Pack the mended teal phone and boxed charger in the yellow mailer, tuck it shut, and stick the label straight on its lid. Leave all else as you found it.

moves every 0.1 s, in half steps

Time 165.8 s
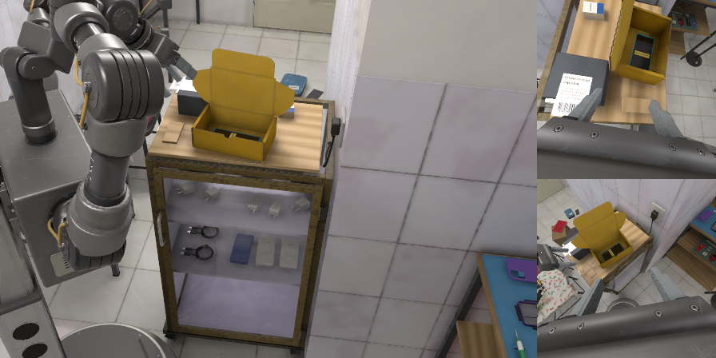C541 R453650508546576546578491438082e447607420 L435713590560579486478500403082e339673627

L532494613500494500500
L546496606500494500500
L558502594500494500504e542488502
L581512565500492500500
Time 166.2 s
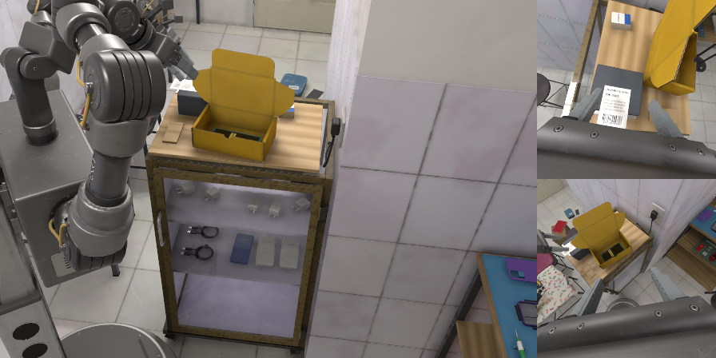C541 R453651508546576546578491438082e447607420 L443713614561578487481498402085e342674627

L599518536500492500503
L612524508500492500500
L616526496500494500503
L616528490502494500500
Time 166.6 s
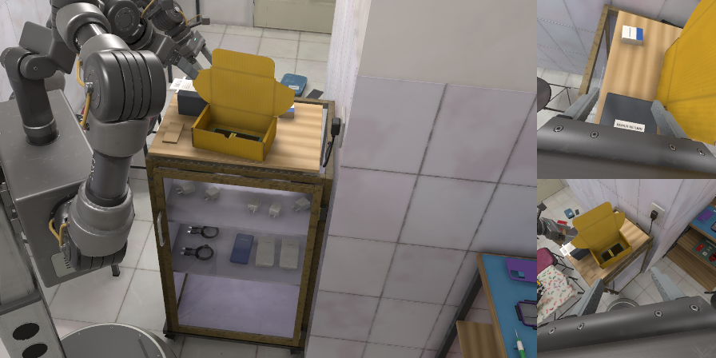C541 R454651508546576546578491438082e447607420 L464717618561579489486497401091e360672627

L614528488500494500500
L612528488500492500500e605496478
L614526488500492498505e605498472
L616526488500494498500
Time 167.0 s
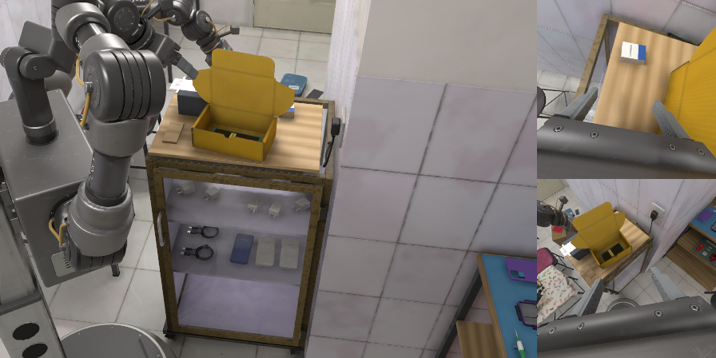C541 R453651508546576546578491438082e447607420 L483722617561579492490497401096e381671623

L616528488500494498500
L610528488500494500500
L606526488500494500504
L584520491
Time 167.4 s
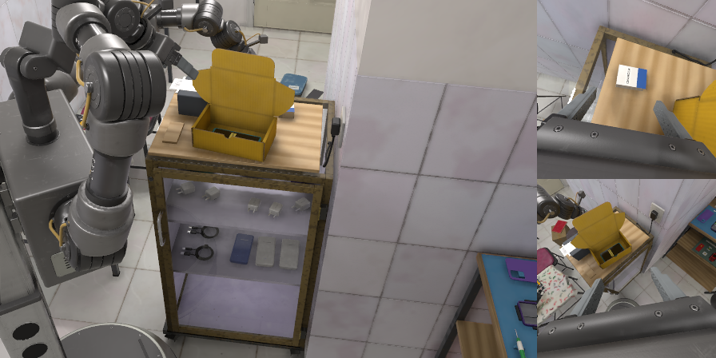C541 R454651508546576546578491438082e447607420 L507728615561579494494496400100e403673614

L560514492500496498500
L532506493
L512502496
hold
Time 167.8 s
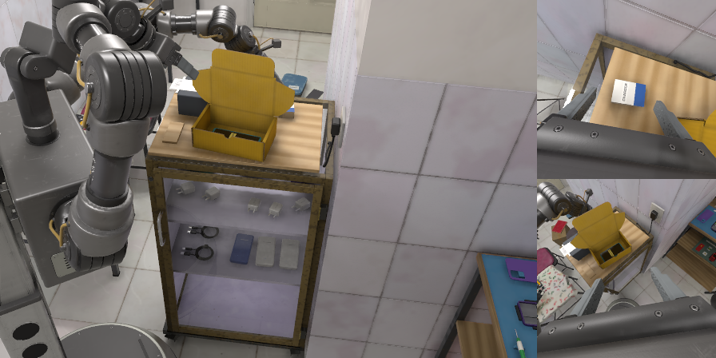C541 R454651508546576546578491438082e447607420 L515730614561579494496496400100e410675609

hold
hold
hold
hold
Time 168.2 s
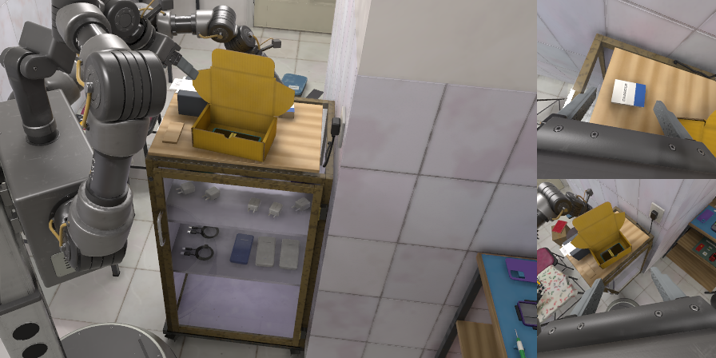C541 R454651508546576546578491438082e447607420 L515730614562579495496496400100e410675609

L508512496502500500500
L518526491502502500497
L526540487504502500500
L528544487
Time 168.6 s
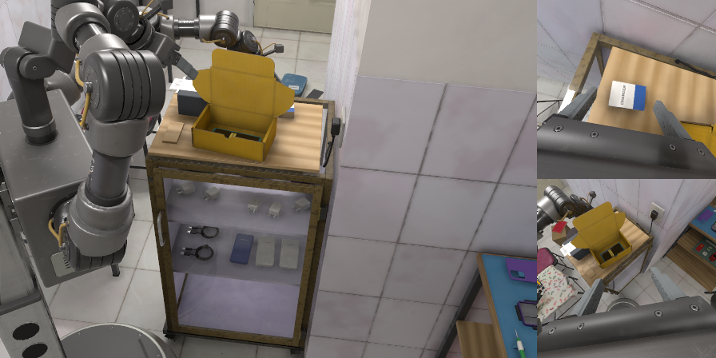C541 R453651508546576546578491438082e447607420 L518734613562579495495498400097e413677608

L522544491502500500496
L516532495
L506520498
hold
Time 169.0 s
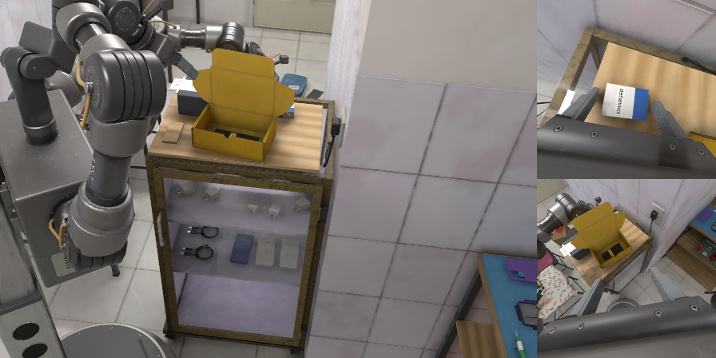C541 R454651508546576546578491438082e447607420 L522741612561579496495498400093e417682606

hold
L500498500500500500495
hold
L500500500500500500495
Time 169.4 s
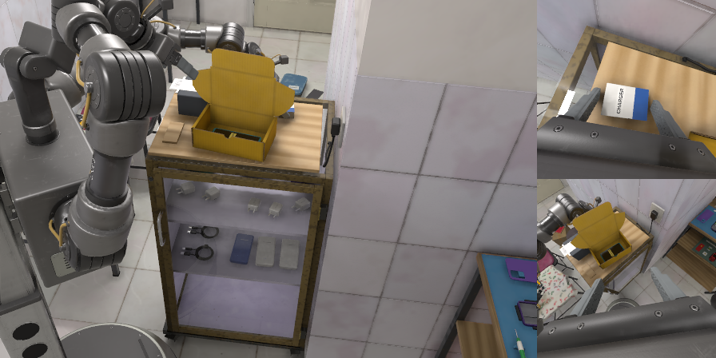C541 R453651508546576546578491438082e447607420 L522742612562579496495498400088e417682606

hold
L500500500500500500495
hold
L500500500500500500495
